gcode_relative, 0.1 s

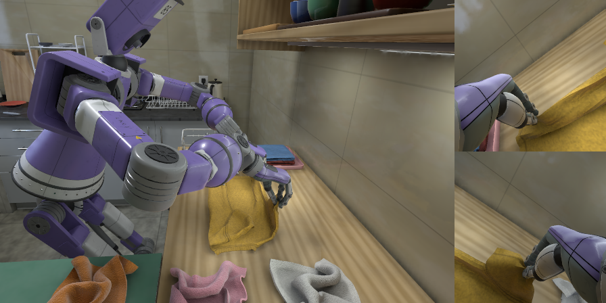R 568 -185 97, 21 -1 -98, 98 -3 21, 0, tips 14 38 126, 21 51 126, 4 51 126, -12 47 122. L 560 72 55, 10 0 -99, -99 1 -10, 0, tips 14 -41 125, 23 -53 126, 4 -48 124, -12 -47 121. Base. Camera 333 -838 528, 11 92 -38, 99 -10 4

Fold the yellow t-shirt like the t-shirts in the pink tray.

T1 G91 G1 X-7.4 Y-0.3 Z1.1 A-0.2 B-0.8 C-0.2 S0.0
T2 G91 G1 X-3.6 Y-0.4 Z0.6 A0.1 B-0.9 C0.0 S0.2
